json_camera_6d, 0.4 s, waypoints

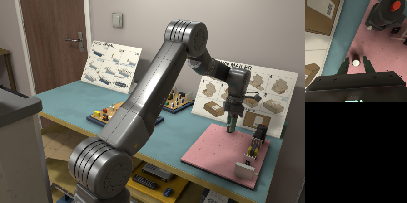R 340 109 1072, -4 92 40, -4 40 -92, 42. Base. Camera 568, 3 -91 -41
{"arm": {"position": [0.340, 0.109, 1.072], "rotation": [0.998, 0.050, -0.025, -0.043, 0.400, -0.916], "gripper": 0.042}, "base": [0.000, 0.000, 0.000]}

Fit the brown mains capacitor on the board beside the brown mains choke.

{"arm": {"position": [0.340, 0.111, 1.073], "rotation": [0.998, 0.050, -0.026, -0.043, 0.400, -0.915], "gripper": 0.035}, "base": [0.000, 0.000, 0.000]}
